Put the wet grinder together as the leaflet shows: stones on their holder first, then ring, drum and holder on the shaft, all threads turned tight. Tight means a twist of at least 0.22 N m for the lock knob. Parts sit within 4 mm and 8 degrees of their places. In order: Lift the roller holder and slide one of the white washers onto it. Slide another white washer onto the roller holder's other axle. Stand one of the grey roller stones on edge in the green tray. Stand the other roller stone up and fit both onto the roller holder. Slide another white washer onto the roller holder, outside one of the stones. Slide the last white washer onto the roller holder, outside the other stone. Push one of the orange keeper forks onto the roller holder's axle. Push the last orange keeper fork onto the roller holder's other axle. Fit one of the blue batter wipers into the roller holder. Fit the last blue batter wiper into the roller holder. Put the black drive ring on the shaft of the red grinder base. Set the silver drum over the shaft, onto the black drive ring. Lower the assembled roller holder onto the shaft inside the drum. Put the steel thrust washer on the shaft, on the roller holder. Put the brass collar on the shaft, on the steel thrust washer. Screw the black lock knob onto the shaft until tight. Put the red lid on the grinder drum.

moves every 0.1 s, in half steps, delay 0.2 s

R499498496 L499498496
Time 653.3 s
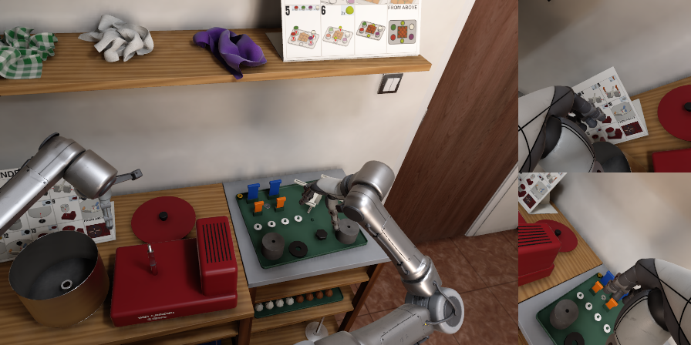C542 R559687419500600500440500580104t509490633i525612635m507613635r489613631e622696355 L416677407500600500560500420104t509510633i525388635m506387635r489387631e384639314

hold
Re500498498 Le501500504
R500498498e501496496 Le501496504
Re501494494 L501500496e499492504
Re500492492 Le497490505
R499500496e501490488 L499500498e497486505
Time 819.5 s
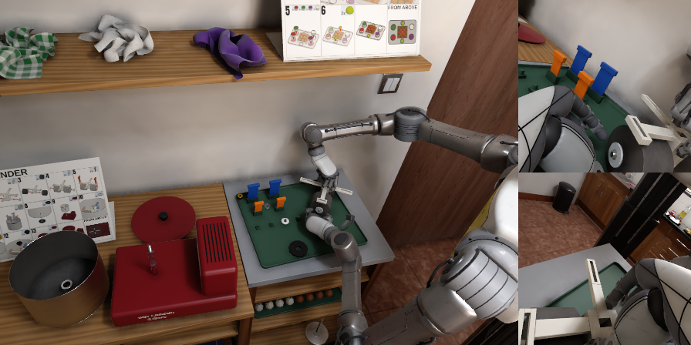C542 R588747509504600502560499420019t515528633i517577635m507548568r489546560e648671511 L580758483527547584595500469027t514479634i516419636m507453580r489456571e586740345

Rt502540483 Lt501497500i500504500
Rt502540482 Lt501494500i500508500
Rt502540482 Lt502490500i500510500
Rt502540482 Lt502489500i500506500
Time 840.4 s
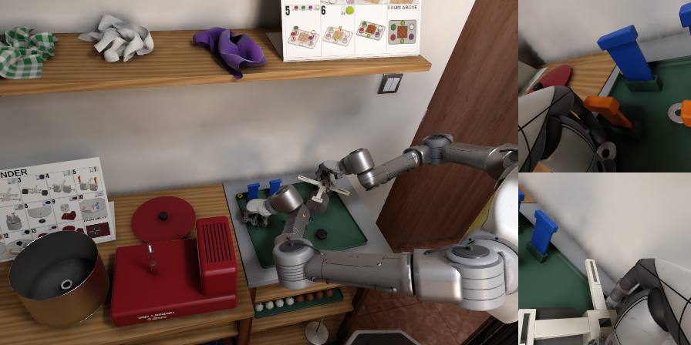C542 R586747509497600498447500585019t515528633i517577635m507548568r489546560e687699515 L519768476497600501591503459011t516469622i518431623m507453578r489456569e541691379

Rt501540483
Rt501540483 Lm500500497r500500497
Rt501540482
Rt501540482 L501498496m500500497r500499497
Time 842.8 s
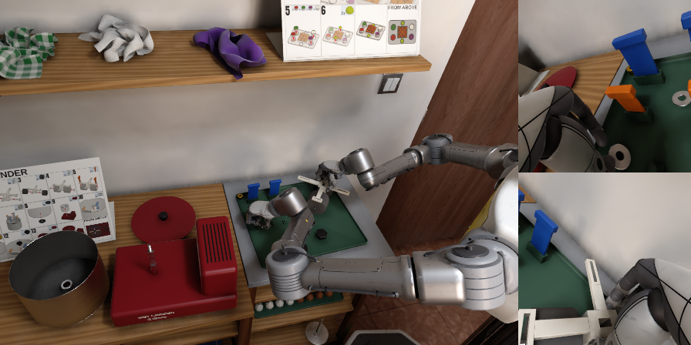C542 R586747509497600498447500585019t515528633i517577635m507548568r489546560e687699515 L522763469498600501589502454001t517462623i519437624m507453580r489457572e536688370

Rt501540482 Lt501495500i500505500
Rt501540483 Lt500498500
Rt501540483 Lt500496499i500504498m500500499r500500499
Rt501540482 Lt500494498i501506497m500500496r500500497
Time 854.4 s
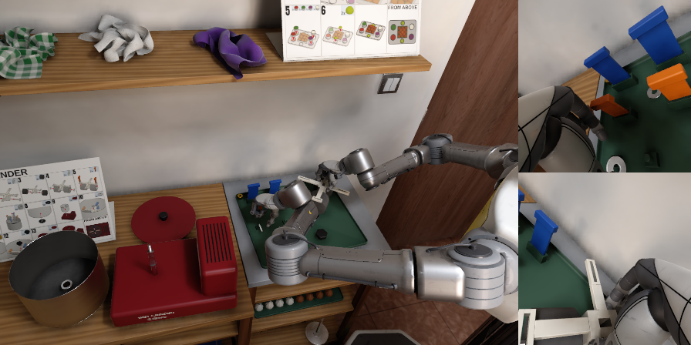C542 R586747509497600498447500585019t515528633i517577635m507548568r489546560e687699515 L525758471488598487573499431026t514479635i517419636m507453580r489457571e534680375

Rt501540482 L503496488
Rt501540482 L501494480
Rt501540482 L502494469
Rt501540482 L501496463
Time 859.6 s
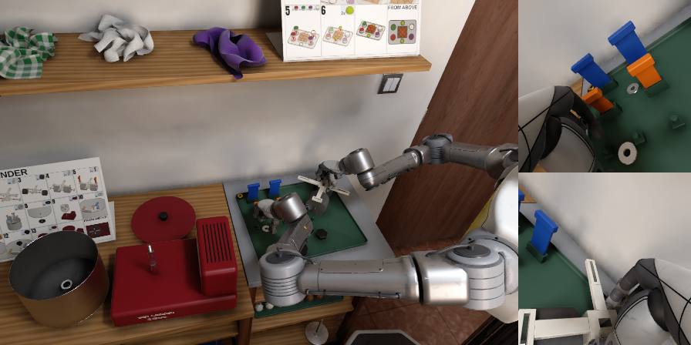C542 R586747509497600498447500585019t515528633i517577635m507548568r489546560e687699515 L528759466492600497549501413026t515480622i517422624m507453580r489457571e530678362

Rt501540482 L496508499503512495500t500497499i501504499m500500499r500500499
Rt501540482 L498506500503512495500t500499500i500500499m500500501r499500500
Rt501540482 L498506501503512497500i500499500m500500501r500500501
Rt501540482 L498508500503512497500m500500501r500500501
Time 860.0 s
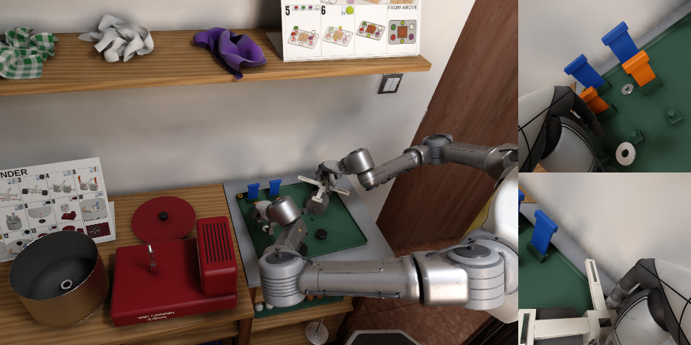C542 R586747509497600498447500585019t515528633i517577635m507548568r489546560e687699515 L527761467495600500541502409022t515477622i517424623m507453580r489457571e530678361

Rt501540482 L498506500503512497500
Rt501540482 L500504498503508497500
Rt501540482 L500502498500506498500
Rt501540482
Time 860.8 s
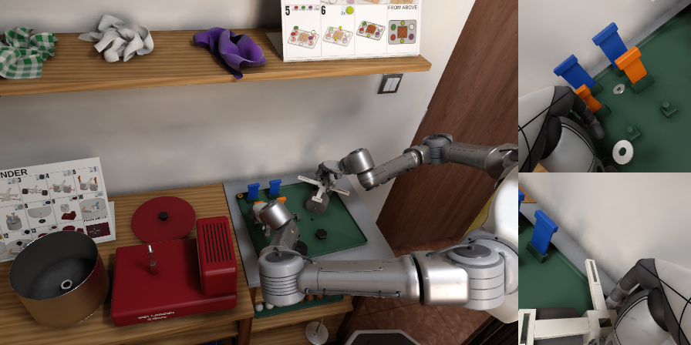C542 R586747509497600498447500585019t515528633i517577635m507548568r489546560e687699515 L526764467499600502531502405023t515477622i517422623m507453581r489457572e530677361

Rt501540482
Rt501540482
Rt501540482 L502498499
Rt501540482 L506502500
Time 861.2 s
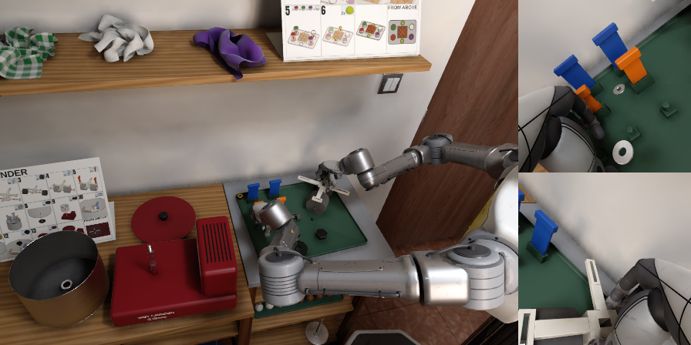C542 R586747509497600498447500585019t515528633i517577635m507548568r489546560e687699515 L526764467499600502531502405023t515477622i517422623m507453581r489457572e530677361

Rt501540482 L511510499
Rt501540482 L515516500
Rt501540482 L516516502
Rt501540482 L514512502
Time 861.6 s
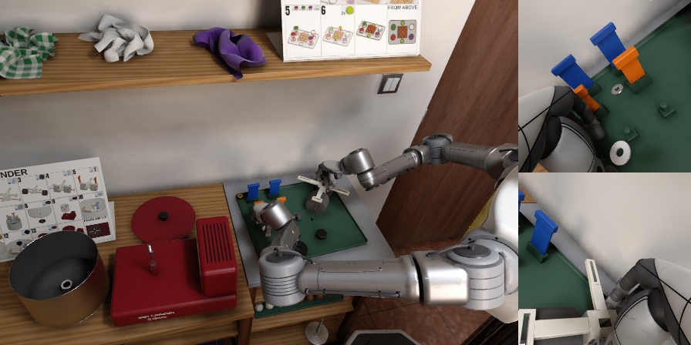C542 R586747509497600498447500585019t515528633i517577635m507548568r489546560e687699515 L528766468499600502531502405023t515477622i517422623m507453581r489457572e531680361

Rt501540482 L509506498
Rt501540482 L505502497
Rt501540482
Rt501540482
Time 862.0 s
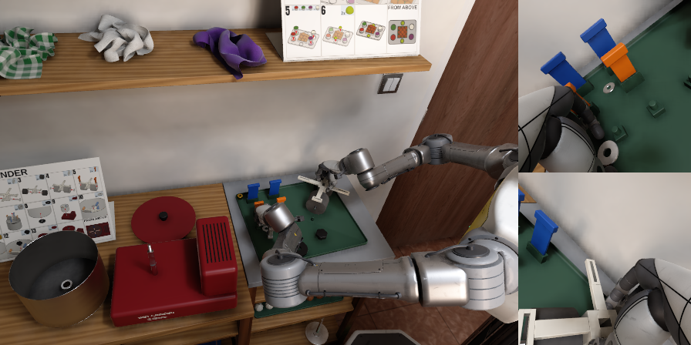C542 R586747509497600498447500585019t515528633i517577635m507548568r489546560e687699515 L530768468499600502531502405022t515476622i517422623m507453581r489457572e532682362

Rt501540482
Rt501540482
Rt501540482
Rt501540482 Lt500500501
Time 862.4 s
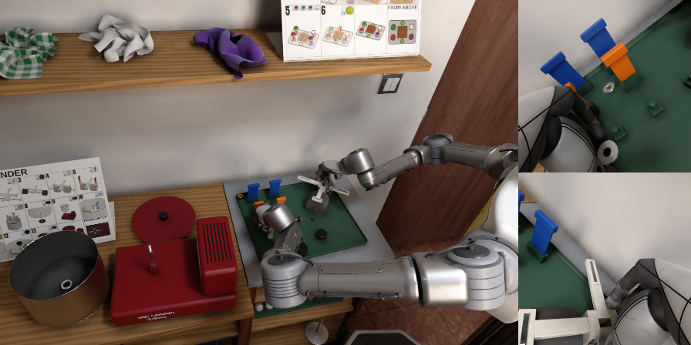C542 R586747509497600498447500585019t515528633i517577635m507548568r489546560e687699515 L530768468499600502531502405022t515476622i517422623m507453581r489457572e532682362

Rt501540482 L503502497
Rt501540482 Lt500497500i500503500
Rt501540482 Lt501495500i501505500
Rt501540482 L502500499
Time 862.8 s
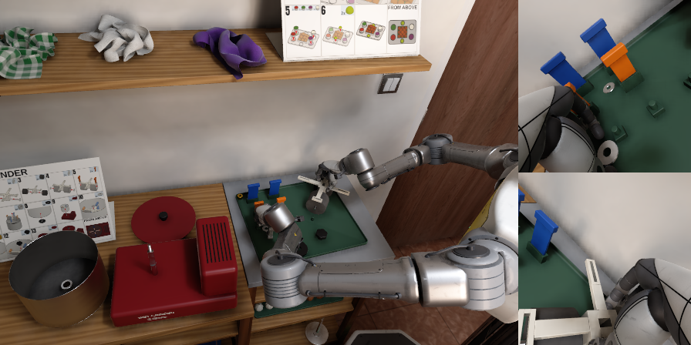C542 R586747508497600498447500585019t515528633i517577635m507548568r489546560e687699515 L530768468499600502531502405022t515476622i517423623m507453581r489457572e532682362

Rt501540482 Li501505500
Rt501540482 L503502497t500496500i500505500
Rt501540482 Lt501496500i500505500
Rt501540482 L503502495500502500500
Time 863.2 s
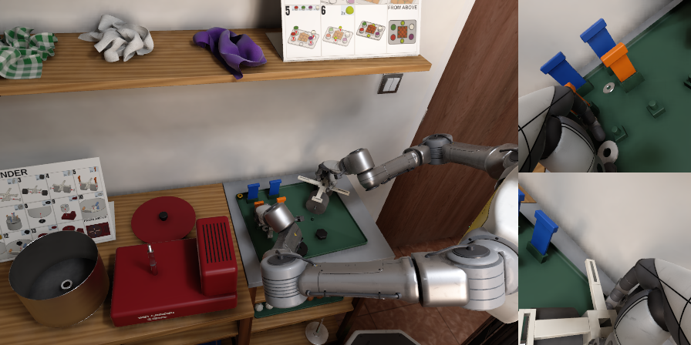C542 R586747509497600498447500585019t515528633i517577635m507548568r489546560e687699515 L529768469499600502531502405016t516472622i518427623m507453581r489457572e532682362

Rt501540482 Lt501496500i501505500
Rt501540482 Lt501496500i501505500
Rt501540482 Lt501496500i501505500
Rt501540482 Lt500501500i500501499
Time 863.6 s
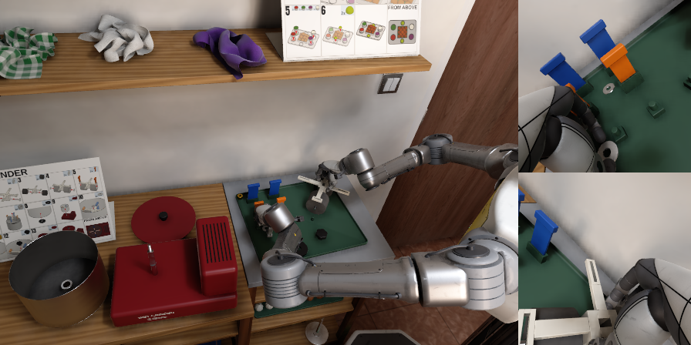C542 R586747509497600498447500585019t515528633i517577635m507548568r489546560e687699515 L530768469499600503531503405010t517467622i518429624m507453581r489457572e532682362

Rt501540482 Lt500498499i500504498m500500499r500500499
Rt501540482 Lt500496499i501506498m500500496r500500497
Rt501540482
Rt501540482 Lm500500496r500500497
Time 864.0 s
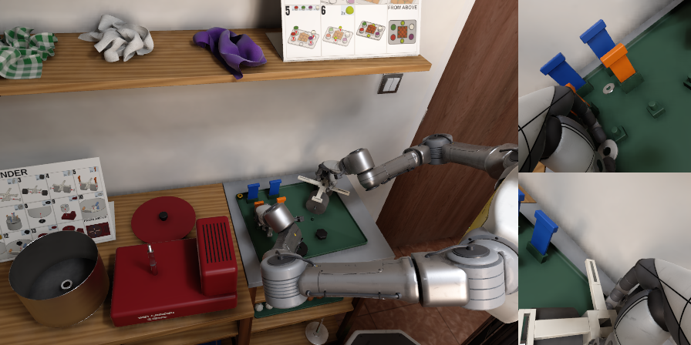C542 R586747509497600498447500585019t515528633i517577635m507548568r489546560e687699515 L530768469499600502531503405009t517467622i518429623m507453579r489457571e532682362

Rt501540482 Lt500496499m500500497r500500497
Rt501540482 Lt500496499m500500497r500500497
Rt501540482 Lt500496499m500500497r500500497
Rt501540482
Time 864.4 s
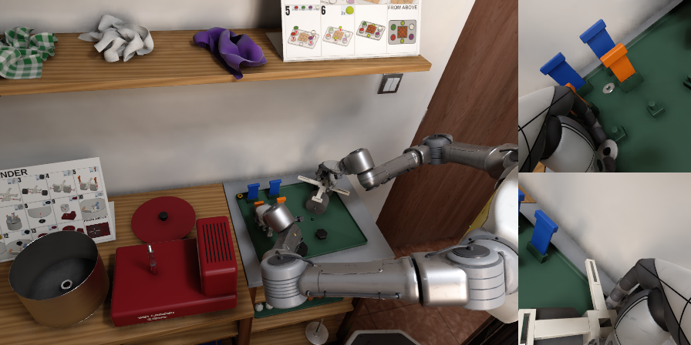C542 R586747509497600498447500585019t515528633i517577635m507548568r489546560e687699515 L530768469499600502531503405009t517466622i518429624m507453575r489457567e532682362

Rt501540482 Lt500496499m500500497r500499497
Rt501540482
Rt501540482 L503496497500500500500
Rt501540482 Lt500496499m500499498r500499499
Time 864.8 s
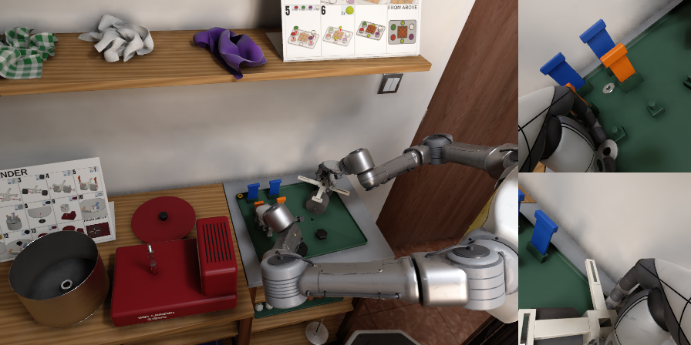C542 R586747509497600498447500585019t515528633i517577635m507548568r489546560e687699515 L530768469499600502531503405009t517466622i518429624m507453571r489456563e532682362

Rt501540482 L501492496
Rt501540482 L501484496
Rt501540482 L502478499
Rt501540482 L502476499t500497499i500503499m500500501
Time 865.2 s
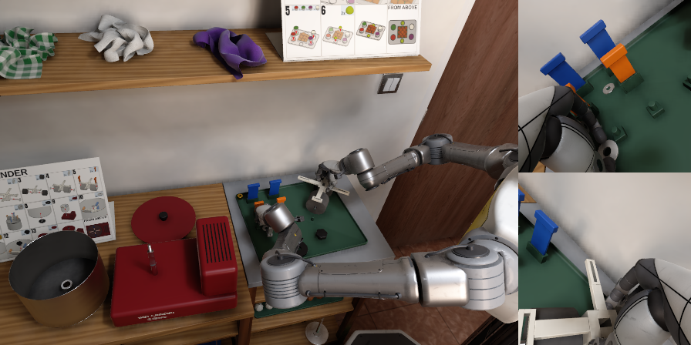C542 R586747509497600498447500585019t515528633i517577635m507548568r489546560e687699515 L530768468499600502531503405010t517467622i518430624m507452569r489455562e531681361

Rt501540482 L502478499m500500502r500500501
Rt501540482 L504482499m500500503r500500502
Rt501540482 L508486502
Rt501540482 L513492505m500500502
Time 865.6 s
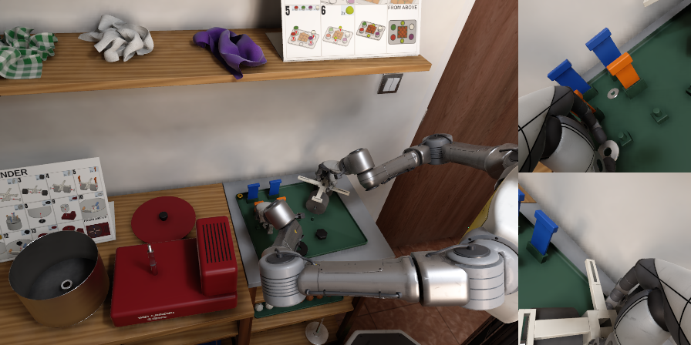C542 R586747509497600498447500585019t515528633i517577635m507548568r489546560e687699515 L530763469499600502531503405010t517467622i518430624m507452571r489455563e530679361

Rt501540482 L518496509
Rt501540482 L522498512
Rt501540482 L522498512
Rt501540482 L516498508
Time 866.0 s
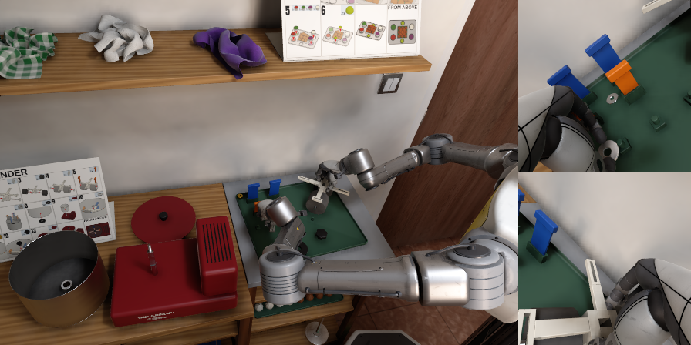C542 R586747509497600498447500585019t515528633i517577635m507548568r489546560e687699515 L533763471499600502531503405010t517467622i518430624m507452573r489455564e531679363

Rt501540482 L510496502
Rt501540482
Rt501540482
Rt501540482 L502498499
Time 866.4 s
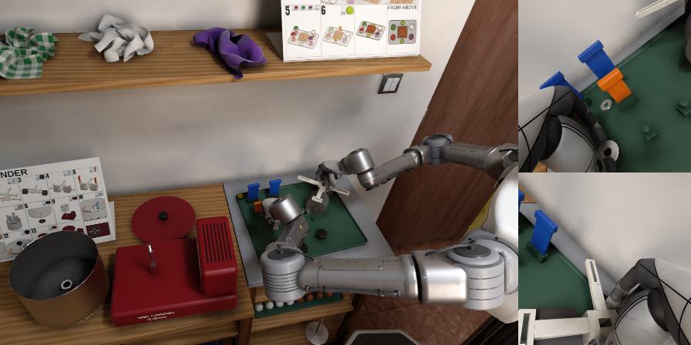C542 R586747509497600498447500585019t515528633i517577635m507548568r489546560e687699515 L535763472499600502531503405010t517467622i518430624m507452573r489455564e531680365

Rt501540482
Rt501540482
Rt501540482 L501496496501500496500
Rt501540482 L501496496504500493500
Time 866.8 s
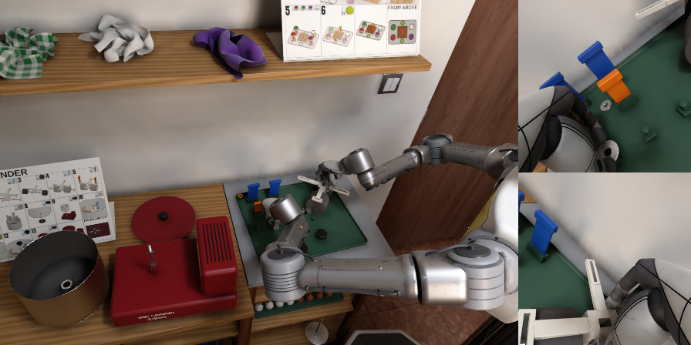C542 R586747509497600498447500585019t515528633i517577635m507548568r489546560e687699515 L535763473499600502531503405010t517467622i518430624m507452573r489455564e531680365

Rt501540482 L499498496505500489500
Rt501540482 L499500496505500487500
Rt501540482 L499502496505500487500
Rt501540482 L499504496505500489500
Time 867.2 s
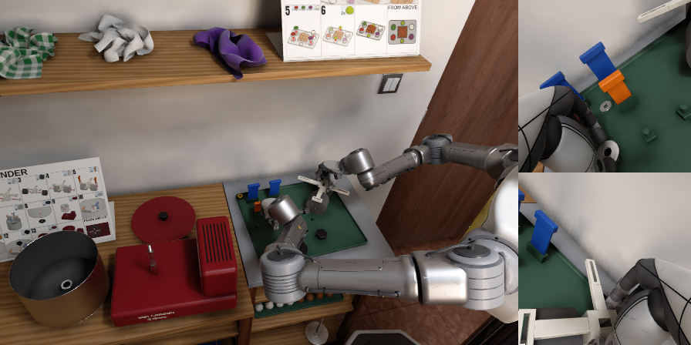C542 R586747509497600498447500585019t515528633i517577635m507548568r489546560e687699515 L535763473506600505531503405010t517467622i518430624m507452573r489455564e531680363

Rt501540482 L501508496
Rt501540482 L503510497
Rt501540482 L503508497
Rt501540482 L503504497t500498499i500502499r500501501
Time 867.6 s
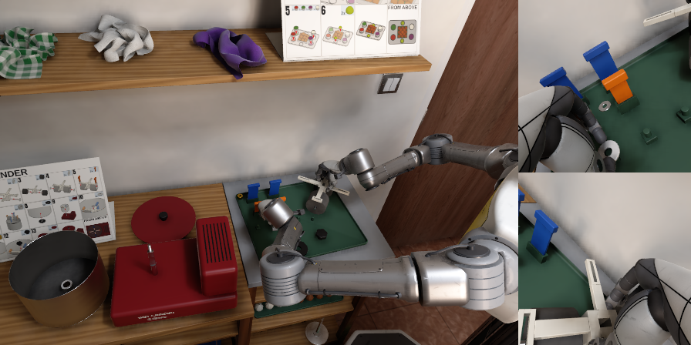C542 R586747509497600498447500585019t515528633i517577635m507548568r489546560e687699515 L535764473511599507531503405009t517467622i518430624m507452573r489455564e531681362

Rt501540482 Lt500499500i500501500r500500501
Rt501540482 Lt500501500i500499500r500499500
Rt501540482 Lr500499499
Rt501540482 Lt500502500i500499500
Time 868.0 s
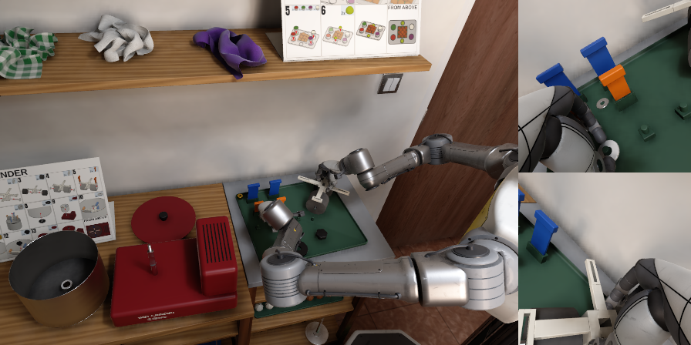C542 R586747509497600498447500585019t515528633i517577635m507548568r489546560e687699515 L535766472511599507531503405009t517466622i518429624m507452573r489455565e532682362

Rt501540482 Lt499505500i499497500m500500502r500501502
Rt501540482 Lt499508500i499494500m500501505r500502504
Rt501540482 Lt498510500i499492499m500501505r500501505
Rt501540482 Lm500500504r500501504
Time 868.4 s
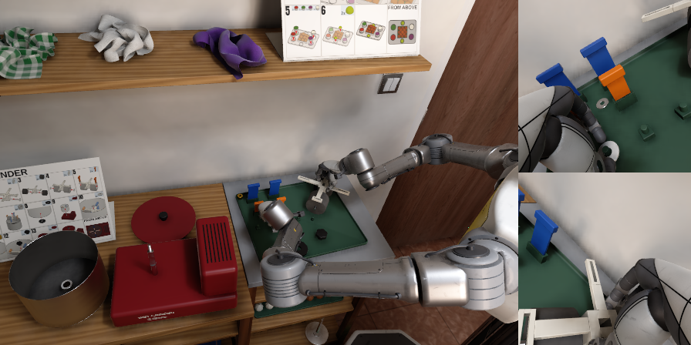C542 R586747509497600498447500585019t515528633i517577635m507548568r489546560e687699515 L535766472511599507531503405016t516471622i517426624m507452575r489455566e532682362

Rt501540482 Lm500500503r500501503
Rt501540482
Rt501540482 L502492499r500500501
Rt501540482 L502486499
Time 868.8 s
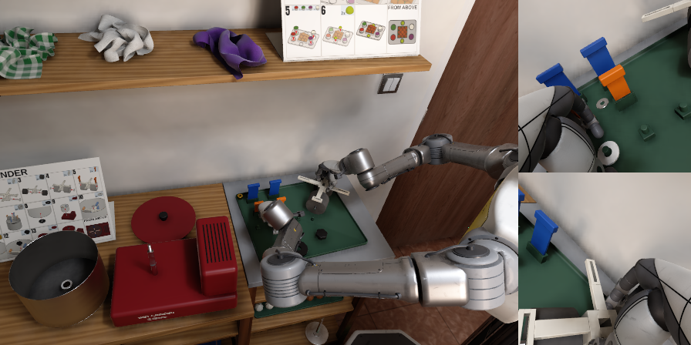C542 R586747509497600498447500585019t515528633i517577635m507548568r489546560e687699515 L535766472511599507531503405025t515478622i517420623m507453580r489457571e532682362

Rt501540482 L501478496e495482505
Rt501540482 L501472496e493478504
Rt501540482 L503474497e495482505
Rt501540482 L504482499e498488508
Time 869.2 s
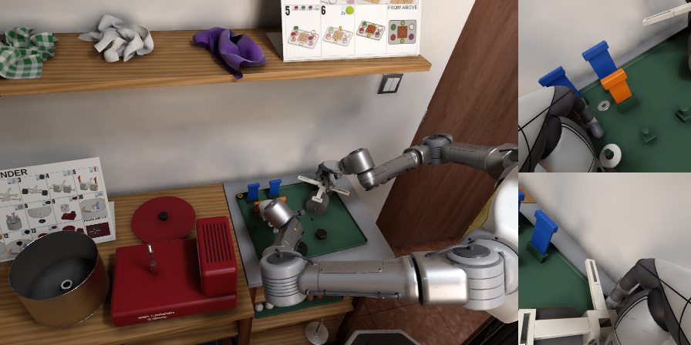C542 R586747509497600498447500585019t515528633i517577635m507548568r489546560e687699515 L535762472511599507531504405026t515478622i517420623m507453580r489457571e530679362

Rt501540482 L502488499e500494508
Rt501540482 Le500496506
Rt501540482
Rt501540482
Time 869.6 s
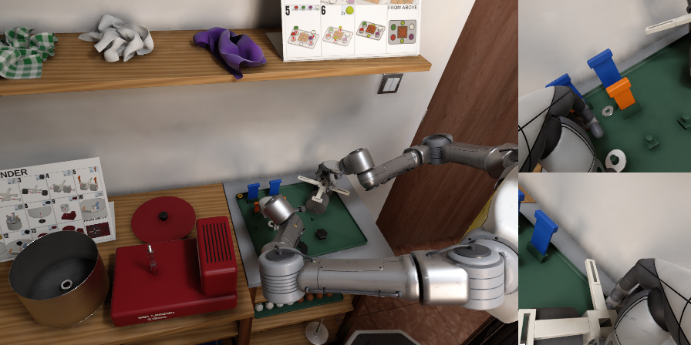C542 R586747509497600498447500585019t515528633i517577635m507548568r489546560e687699515 L535760473511599507531503405026t515478622i517420623m507453580r489457571e530677362

Rt501540482 L503496497
Rt501540482 L503488497
Rt501540482 L502478499
Rt500540482 L502462499
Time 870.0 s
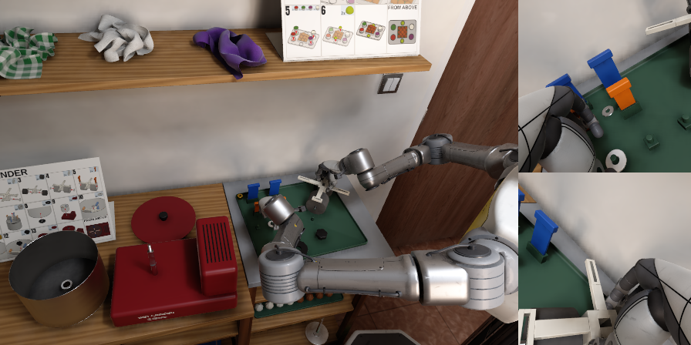C542 R586747509497600498447500585019t515528633i517577635m507548568r489546560e687699515 L535759472511599507531503405026t515478622i517420623m507453580r489457571e530677362

Rt500540482 L503448497
Rt501540482 L503440497e489456503
Rt500540482 L501442496e489452501
Rt500540482 L502452499e493462504
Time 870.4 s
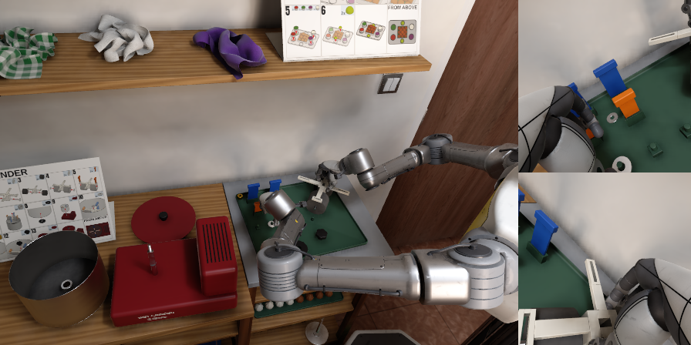C542 R586747509497600498447500585019t515528633i517577635m507548568r489546560e687699515 L535751473511599507531504405026t515478622i517420623m507453580r489457571e528670361

Rt500540482 L502466499500500500500e497476505
Rt500540482 L503482497e499488506
Rt501540482 Le500496506
Rt500540482
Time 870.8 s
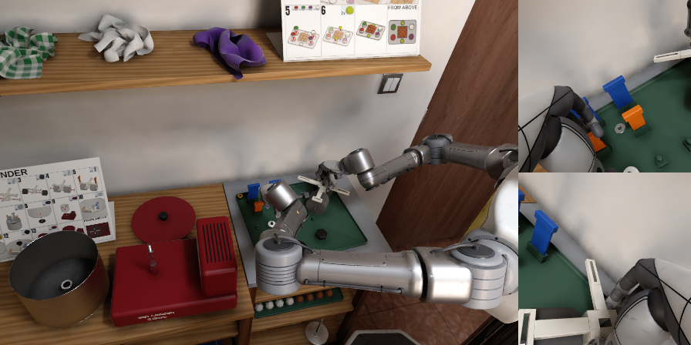C542 R586747509497600498447500585019t515528633i517577635m507548568r489546560e687699515 L535742473511599508531504405026t515478622i517420623m507453580r489457571e527664360

Rt500540482
Rt500540482
Rt500540482 Lt500501502i500498503
Rt500540482 Lt498508508i499489510
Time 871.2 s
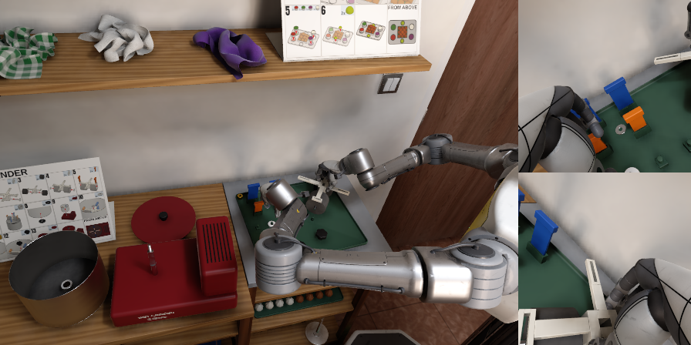C542 R586747509497600498447500585019t515528633i517577635m507548568r489546560e687699515 L535742473511599507531504405026t515478622i517420623m507453580r489457571e527664360

Rt500540482 Lt496520512i499477512
Rt500540482 Lt495527509i500473507
Rt500540482 Lt496523503i501484502
Rt500540482 Li501492499
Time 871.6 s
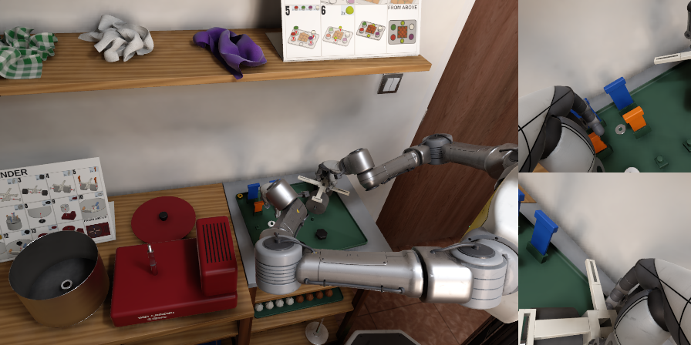C542 R586747509497600498447500585019t515528633i517577635m507548568r489546560e687699515 L535742473511599507531504405056t511497634i515396636m507453580r489457571e527664360

Rt500540482
Rt500540482
Rt500540482 Lt500498500i500501500
Rt500540482 L502498499500500502500t501494501i500505501
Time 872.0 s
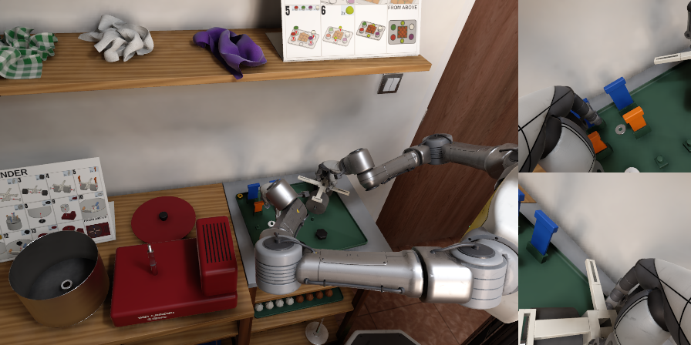C542 R586747509497600498447500585019t515528633i517577635m507548568r489546560e687699515 L535742473511599507531504405073t509510633i516389635m507453580r489457571e527664360

Rt500540482 L502498499499500504500t501491501i500508501
Rt500540482 L505498497498500508500t502490500i500510500
Rt500540482 L505500497498500510500t502490500i500510500
Rt500540482 L504504499497500512500t502491500i500510500
